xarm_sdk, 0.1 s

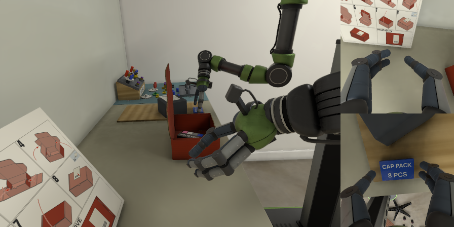R 436 -307 42, 19 -1 -98, -2 -100 1, 95, tips 0 -57 145, 12 56 147, -12 56 147. L 505 392 183, 85 0 -53, 0 -100 0, 30, tips 0 24 145, 12 -23 146, -12 -23 146. Base. Camera 536 726 399, 4 -93 -35, -100 -2 -6
right.set_servo_cartesian([436.0, -306.7, 42.0, 179.7, -11.1, -1.3])
right.set_gripper_position(643)
right.move_thumb(0.0, -56.8, 145.4)
right.move_index(11.5, 55.6, 146.9)
right.move_middle(-11.5, 55.6, 146.9)
left.set_servo_cartesian([505.1, 392.2, 182.9, 179.9, -57.7, 0.2])
left.set_gripper_position(201)
left.move_thumb(0.0, 24.1, 145.1)
left.move_index(11.5, -22.7, 146.3)
left.move_middle(-11.5, -23.0, 146.5)
base.move(0.0, 0.0, 0.0)

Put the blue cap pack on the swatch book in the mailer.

right.set_servo_cartesian([438.7, -306.4, 25.3, 179.6, -8.1, -1.6])
right.set_gripper_position(644)
right.move_thumb(0.0, -57.5, 145.2)
right.move_index(11.5, 55.5, 146.8)
right.move_middle(-11.5, 55.5, 146.8)
left.set_servo_cartesian([504.7, 392.2, 182.9, 179.9, -57.7, 0.3])
left.move_thumb(0.0, 23.3, 145.5)
left.move_index(11.5, -23.0, 145.9)
left.move_middle(-11.5, -23.1, 146.4)
